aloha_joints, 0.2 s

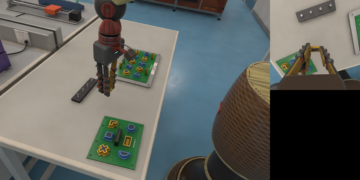R joints -21 27 30 84 -1 38 30, 602 219 97, 1 -1 -100, -14 -99 1, 29. Torso joints 261. Camera 335 660 531, 27 -71 -65, -90 -43 11
[-0.370, 0.478, 0.524, 1.468, -0.019, 0.657, 0.522, 0.22, 0.261]

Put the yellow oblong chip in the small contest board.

[-0.459, 0.419, 0.558, 1.545, 0.000, 0.610, 0.441, 0.14, 0.261]
